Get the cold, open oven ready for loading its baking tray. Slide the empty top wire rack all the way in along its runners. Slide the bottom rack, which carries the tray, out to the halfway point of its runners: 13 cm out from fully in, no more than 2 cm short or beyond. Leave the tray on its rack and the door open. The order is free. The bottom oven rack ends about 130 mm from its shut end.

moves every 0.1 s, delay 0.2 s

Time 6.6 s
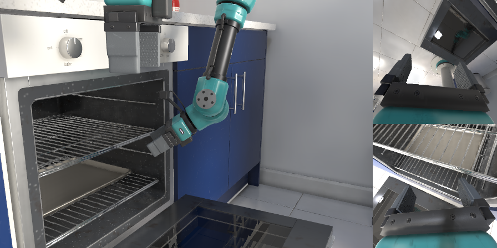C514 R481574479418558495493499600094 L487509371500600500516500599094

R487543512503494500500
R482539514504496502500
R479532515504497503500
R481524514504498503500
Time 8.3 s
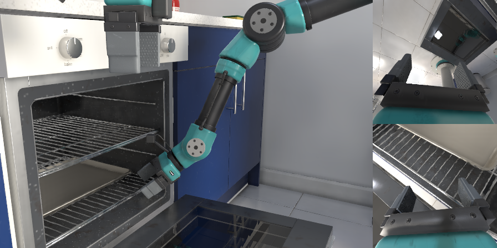C514 R471604487419558488479490597094 L487509371500600500516500599094

R500500500
hold
hold
hold
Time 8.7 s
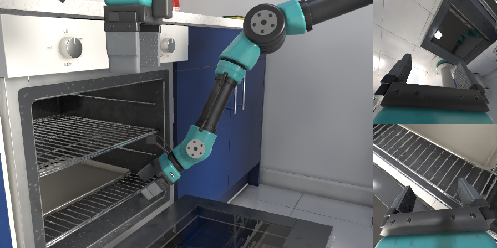C514 R471604487419558489479490597094 L487509371500600500516500599094

hold
hold
R502503498
R505506496
R512507493
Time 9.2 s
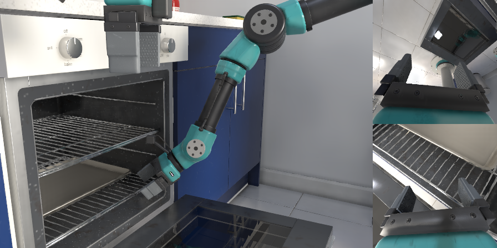C514 R471604487419558489479490597094 L487509371500600500516500599094

R518507489
R525507485
R531506481
R535506478
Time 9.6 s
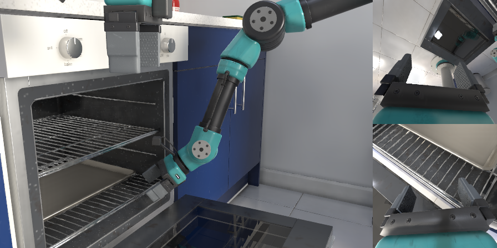C514 R478604483418557490479487597094 L487509371500600500516500599094

R536506477
R534506478
R530506480
R522506484
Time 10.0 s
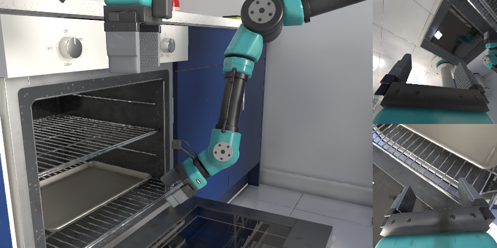C514 R493604474419557491480487597094 L487509371500600500516500599094

R515506488
R507506493
hold
hold
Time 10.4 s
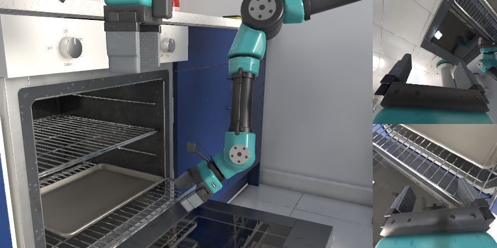C514 R500604470419557491480487597094 L487509371500600500516500599094

R500499497
R500491497
R502479497
R508471495
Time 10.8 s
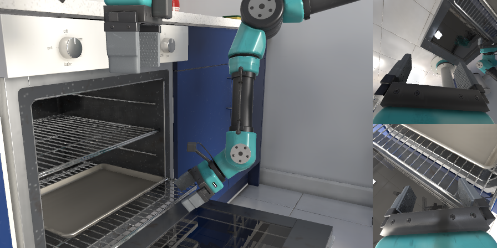C514 R500603470419558489479489597094 L487509370500600500516500599094

R516465490 L500500500
R524462485
R529463483
R530466482
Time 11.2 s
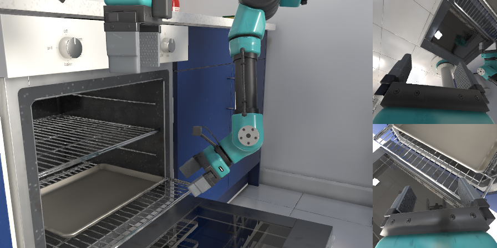C514 R507588465419558489479490597094 L487509370500600500516500599094

R526473484
R520482487
R511491493
hold
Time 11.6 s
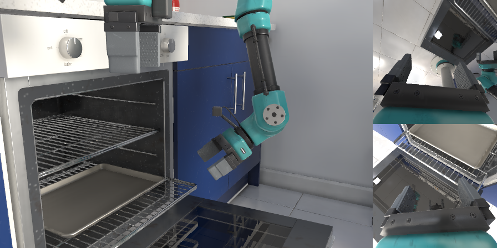C514 R518576459419558489479490597094 L487509370500600500516500599094

R500500500
hold
hold
hold
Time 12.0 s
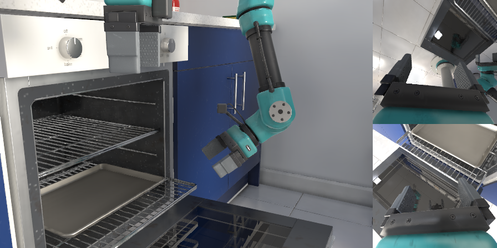C514 R519575458419558488479490597094 L487509370500600500516500599094

hold
hold
hold
hold
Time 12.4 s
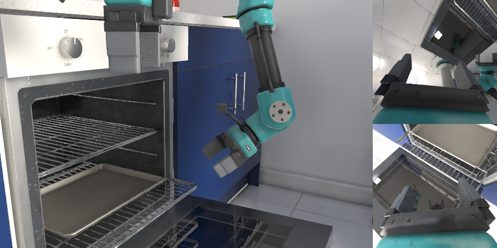C514 R519575458419558488479490597094 L487509370500600500516500599094

done
